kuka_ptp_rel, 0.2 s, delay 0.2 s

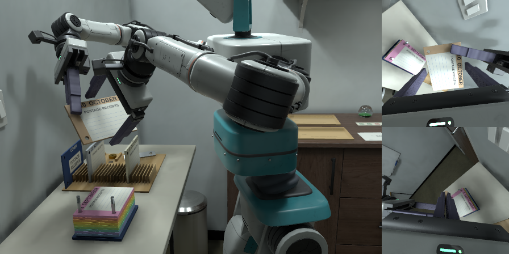R joints 105 18 -89 74 133 -64 24, 497 101 283, -8 71 -70, 44 -60 -67, 5. L joints 109 65 -89 131 95 -52 -73, 435 92 262, 44 -60 -67, 39 -54 74, 122. Torso joints 374. Base. Camera 360 1019 505, -14 -95 -29, -99 15 -3

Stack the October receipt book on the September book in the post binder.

R: GRIP(26.4)
L: GRIP(101.2)
